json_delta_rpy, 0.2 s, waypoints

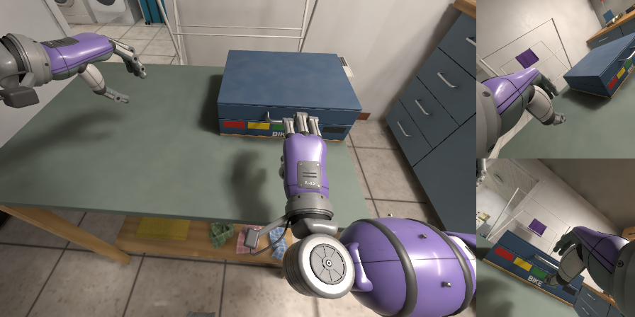R 469 -66 101, 86 2 -52, 52 1 86, 57, tips 15 10 124, 21 83 125, 4 82 125, -13 83 121. L 540 255 166, 42 -21 -88, -79 40 -47, 44, tips 15 -17 125, 21 -76 125, 4 -76 126, -12 -77 121. Base. Head 5 52. Camera 190 7 397, 61 5 -79, 9 -100 0

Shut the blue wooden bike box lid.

{"right": {"position": {"x": -1.6, "y": 0.0, "z": 0.7}, "rotation": {"roll": 0.0, "pitch": -0.1, "yaw": 0.0}, "grip": 0.59, "thumb": {"thumb_x": 0.1, "thumb_y": 0.1, "thumb_z": 0.0}, "index": {"index_x": 0.0, "index_y": -0.4, "index_z": 0.0}, "middle": {"middle_x": 0.0, "middle_y": 0.1, "middle_z": 0.0}, "ring": {"ring_x": 0.1, "ring_y": -0.5, "ring_z": 0.0}}, "left": {"position": {"x": -1.6, "y": 0.0, "z": 1.0}, "rotation": {"roll": 0.0, "pitch": -0.1, "yaw": 0.0}, "thumb": {"thumb_x": 0.2, "thumb_y": 0.2, "thumb_z": 0.0}, "index": {"index_x": 0.0, "index_y": 0.2, "index_z": 0.0}, "middle": {"middle_x": 0.0, "middle_y": -0.1, "middle_z": 0.0}, "ring": {"ring_x": 0.0, "ring_y": 0.7, "ring_z": -0.1}}, "base": {"forward": -50.5, "left": -1.1, "turn_left": -0.1}, "head": {"pan": 0.1, "tilt": 0.0}}
